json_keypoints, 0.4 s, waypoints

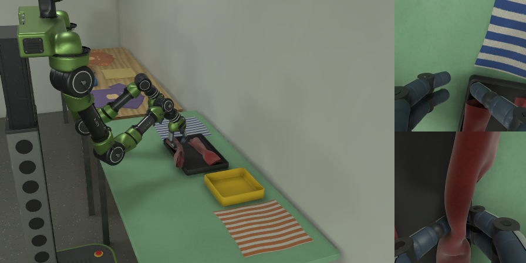R 558 19 67, 0 0 -100, -99 -10 0, 0, tips 0 -13 145, 12 1 146, -12 1 147. L 509 210 122, 0 0 -100, 99 12 0, 24, tips 0 21 145, 12 -20 147, -12 -20 147. Base. Camera -17 -1726 1014, 33 84 -43, 94 -35 3
{"right": {"points": [558.9, 19.2, 186.9, 568.4, 20.1, 66.8, 548.5, 18.0, 66.9], "thumb": [0.0, -13.4, 144.7], "index": [11.5, 1.4, 145.7], "middle": [-11.5, 1.3, 146.6]}, "left": {"points": [509.8, 209.7, 241.7, 530.9, 212.2, 121.6, 487.5, 207.0, 121.8], "thumb": [0.0, 21.0, 145.5], "index": [11.5, -19.8, 146.7], "middle": [-11.5, -19.9, 146.5]}, "base": [0.0, 0.0, 0.000]}

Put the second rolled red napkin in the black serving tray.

{"right": {"points": [584.7, 19.3, 171.9, 595.3, 20.4, 51.9, 575.3, 19.0, 51.8], "thumb": [0.0, 2.4, 137.8], "index": [11.5, -9.7, 140.1], "middle": [-11.5, -12.5, 139.7]}, "left": {"points": [510.4, 210.0, 241.6, 530.9, 212.5, 121.4, 487.7, 207.4, 121.8], "thumb": [0.0, 21.1, 145.4], "index": [11.5, -19.9, 146.6], "middle": [-11.5, -20.0, 146.5]}, "base": [-0.3, -0.5, -0.001]}
